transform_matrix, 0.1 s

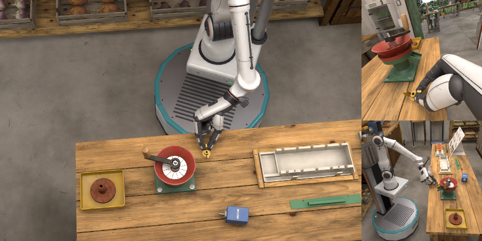R 576 90 23, 71 18 -68, 25 -97 0, 0, tips 22 56 176, 25 77 179, 9 64 90, -14 60 80, -31 59 72. Base. Camera 1255 158 1764, -39 -10 -91, -30 95 3
matrix: 0.660 0.252 0.708 0.576 0.172 -0.968 0.185 0.090 0.732 0.000 -0.682 0.023; gripper: 0.000; thumb: 0.022 0.056 0.176; index: 0.025 0.077 0.179; middle: 0.009 0.064 0.090; ring: -0.014 0.060 0.080; little: -0.031 0.059 0.072
base: 0.000 0.000 0.000

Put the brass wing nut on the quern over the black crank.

matrix: 0.662 0.236 0.712 0.577 0.161 -0.972 0.172 0.089 0.732 0.000 -0.681 0.056; thumb: 0.024 0.074 0.170; index: 0.027 0.057 0.171; ring: -0.015 0.060 0.080; little: -0.030 0.059 0.072
